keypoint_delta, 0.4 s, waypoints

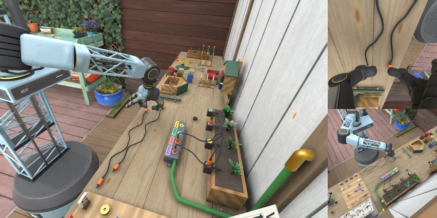R -56 522 769, 0 96 28, -98 -5 18, 25, tips 0 -25 158, 30 125 156, 0 23 160, -30 125 157. Camera 586, 3 56 83, 100 -5 0

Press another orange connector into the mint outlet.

R464530527526486523520487537t500500500i500499500m500500500r500500500
